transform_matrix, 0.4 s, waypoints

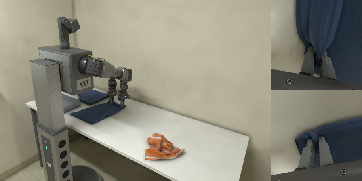R 583 -66 23, 0 7 -100, -100 -3 0, 11. L 572 67 16, -9 -4 -100, -100 -3 9, 11. Base. Camera -748 -1157 850, 76 54 -36, 59 -81 4
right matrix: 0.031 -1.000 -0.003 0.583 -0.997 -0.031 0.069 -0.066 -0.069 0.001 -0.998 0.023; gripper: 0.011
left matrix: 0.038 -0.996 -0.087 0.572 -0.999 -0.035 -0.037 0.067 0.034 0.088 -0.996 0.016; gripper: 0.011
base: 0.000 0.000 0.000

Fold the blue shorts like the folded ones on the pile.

right matrix: 0.031 -1.000 -0.004 0.583 -0.997 -0.031 0.068 -0.066 -0.068 0.002 -0.998 0.027; gripper: 0.006
left matrix: 0.037 -0.997 -0.064 0.570 -0.998 -0.034 -0.051 0.067 0.049 0.066 -0.997 0.020; gripper: 0.006
base: 0.001 0.000 0.000
